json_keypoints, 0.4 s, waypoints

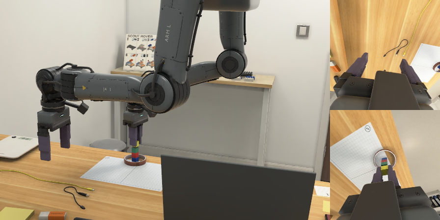R 342 -235 84, 0 0 -100, -26 -97 0, 19. L 434 162 181, 0 0 -100, 0 -100 0, 94. Base. Camera -206 1144 629, 29 -92 -27, -95 -31 2
{"right": {"points": [341.5, -235.2, 204.2, 346.6, -216.5, 84.1, 336.6, -254.2, 84.2]}, "left": {"points": [434.1, 162.1, 301.2, 434.0, 105.1, 181.2, 434.0, 219.1, 181.2]}, "base": [0.0, 0.0, 0.000]}

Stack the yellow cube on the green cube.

{"right": {"points": [341.2, -234.9, 199.1, 345.4, -220.0, 79.1, 337.6, -250.1, 79.1]}, "base": [-0.1, 0.0, 0.000]}
